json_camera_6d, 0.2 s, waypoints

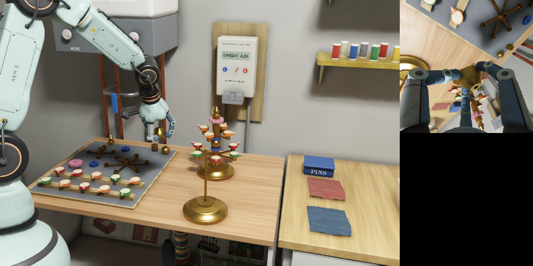R -137 9 1255, 7 75 65, 20 -65 73, 39, tips 0 -20 133, 28 13 149, -28 14 149. Base. Camera 676, 0 -93 -38
{"arm": {"position": [-0.137, 0.009, 1.255], "rotation": [-0.977, -0.078, 0.199, 0.201, -0.654, 0.729], "gripper": 0.039, "thumb": [0.000, -0.020, 0.133], "index": [0.028, 0.013, 0.149], "middle": [-0.028, 0.014, 0.149]}, "base": [0.000, 0.000, 0.000]}

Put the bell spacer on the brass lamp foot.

{"arm": {"position": [-0.107, 0.007, 1.219], "rotation": [-0.917, -0.129, 0.378, 0.367, -0.645, 0.670], "gripper": 0.024, "thumb": [0.000, -0.018, 0.133], "index": [0.017, 0.010, 0.146], "middle": [-0.017, 0.011, 0.146]}, "base": [0.000, 0.000, 0.000]}
